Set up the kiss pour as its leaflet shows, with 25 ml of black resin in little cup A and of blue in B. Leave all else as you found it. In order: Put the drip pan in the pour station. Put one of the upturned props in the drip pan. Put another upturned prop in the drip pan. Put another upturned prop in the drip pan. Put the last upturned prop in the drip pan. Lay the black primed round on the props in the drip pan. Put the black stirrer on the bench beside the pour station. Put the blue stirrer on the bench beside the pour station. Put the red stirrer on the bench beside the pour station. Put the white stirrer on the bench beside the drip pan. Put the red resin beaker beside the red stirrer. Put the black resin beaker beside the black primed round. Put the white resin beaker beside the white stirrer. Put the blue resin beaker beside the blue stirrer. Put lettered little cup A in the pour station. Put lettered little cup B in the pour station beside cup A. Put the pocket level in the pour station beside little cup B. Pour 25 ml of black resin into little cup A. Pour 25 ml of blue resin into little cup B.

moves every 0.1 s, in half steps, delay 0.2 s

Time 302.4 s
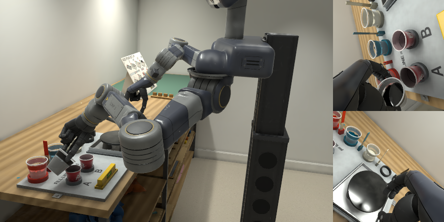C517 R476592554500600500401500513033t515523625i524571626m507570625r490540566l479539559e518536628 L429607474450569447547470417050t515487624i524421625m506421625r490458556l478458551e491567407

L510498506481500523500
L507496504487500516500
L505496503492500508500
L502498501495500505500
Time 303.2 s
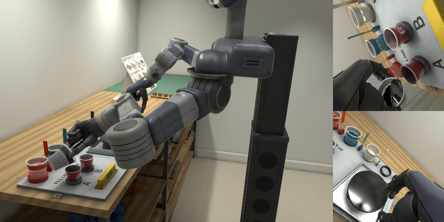C517 R476592554500600500401500513033t515523625i524571626m507570625r490540566l479539559e518536628 L430606476438547437554467422050t515487624i524421625m506421625r490458556l478458551e486568411

L505498503495500505500
L503498503495500505500
L502500501497500505500
L504500501497500505500
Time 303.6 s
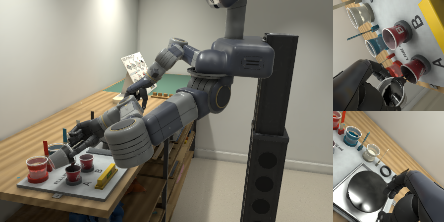C517 R476592554500600500401500513033t515523625i524571626m507570625r490540566l479539559e518536628 L431606476436542436555466424050t515487624i524421625m506421625r490458556l478458551e484568413

L504498501495500505500
L504498501495500505500
L502500501495500505500
L504500501495500505500
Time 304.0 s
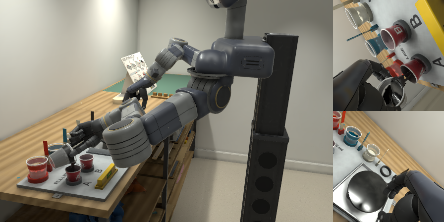C517 R476592554500600500401500513033t515523625i524571626m507570625r490540566l479539559e518536628 L431606476435538435556466424050t515487624i524421625m506421625r490458556l478458551e484568414

L504498501495500505500e491494506
L504498501495500505500
L502498501495500505500
L502500501497500503500
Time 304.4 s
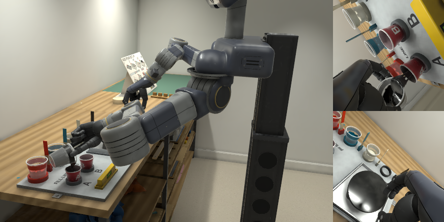C517 R476592554500600500401500513033t515523625i524571626m507570625r490540566l479539559e518536628 L431606476433533433557466426050t515487624i524421625m506421625r490458556l478458551e482568415

L502500501497500503500
L502498501499500502500
hold
hold
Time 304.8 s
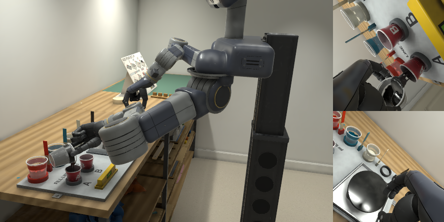C517 R476592554500600500401500513033t515523625i524571626m507570625r490540566l479539559e518536628 L431606477433530432558465427050t515487624i524421625m506421625r490458556l478458551e481568416

hold
hold
hold
hold
